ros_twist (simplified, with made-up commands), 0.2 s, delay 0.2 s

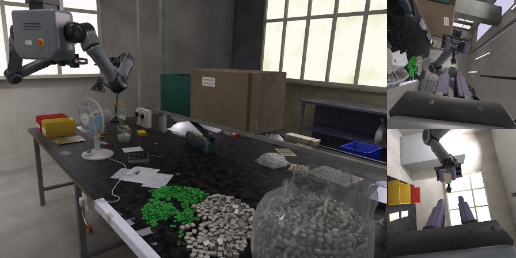R 384 -39 624, 1 100 0, -3 0 100, 34. L 323 8 623, 0 -100 0, 0 0 100, 16. Base. Camera -1391 -1516 697, 90 36 -24, 38 -92 3

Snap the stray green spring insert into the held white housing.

right_twist: {linear: {x: 0.000, y: 0.000, z: 0.000}, angular: {x: 0.00, y: 0.00, z: 0.00}}
right_gripper: {position: 0.034}
left_twist: {linear: {x: 0.000, y: 0.000, z: 0.000}, angular: {x: 0.00, y: 0.00, z: 0.00}}
left_gripper: {position: 0.000}
cmd_vel: {linear: {x: -0.080, y: -0.198}, angular: {z: 0.61}}
